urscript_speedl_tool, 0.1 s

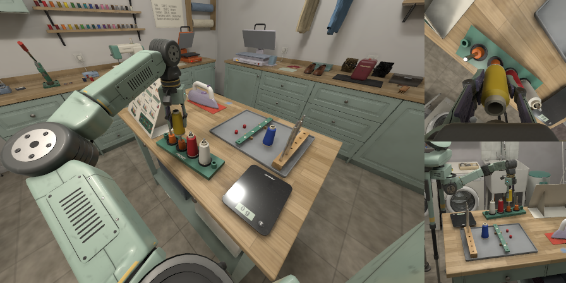R -141 314 496, 0 100 0, 100 0 -2, 43. Base. Head -24 40. Camera 1355, 0 64 77, 100 0 0

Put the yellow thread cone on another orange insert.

speedl(in_tool([0.002, 0.000, 0.173, 0.00, 0.00, 0.00]), a=5)
rq_move(184)
set_base([0.000, 0.000, 0.00])
set_head([0.00, 0.00])
